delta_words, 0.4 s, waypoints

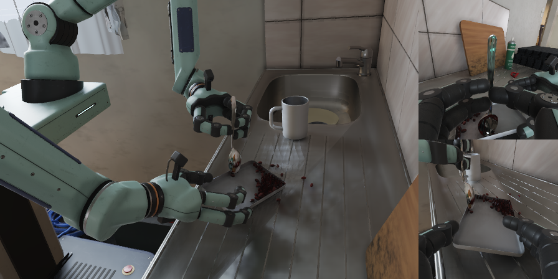R -16 430 579, 67 42 61, 65 8 -76, 86, tips 0 -60 176, 15 32 177, -15 65 178. L 18 337 665, 39 15 -91, -90 -13 -41, 0, tips 0 12 159, 15 -6 160, -15 -7 160. Camera 469, -5 47 88, 99 11 0

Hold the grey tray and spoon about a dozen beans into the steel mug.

R near 1 tipaway 0 close 15t500523499i500500500m500466498 L right 1 up 1 near 1 tipaway 0t500497497i500502499m500503498
